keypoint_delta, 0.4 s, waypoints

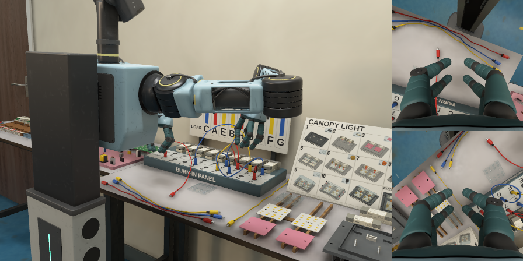R 168 284 1116, -24 97 -7, -33 -1 94, 17, tips 19 -16 131, 19 16 131, -19 17 131, -19 -16 131. L -128 346 1240, -11 95 -29, -96 -2 29, 22, tips 19 19 131, 19 -19 131, -19 -19 131, -19 19 131. Base. Camera 504, 1 22 98, 100 -3 0

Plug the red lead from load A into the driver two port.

R536486485506501505509502497m500500500r500500501 L558555434504498493494496491i500500500m500500500r500500500 B500500500
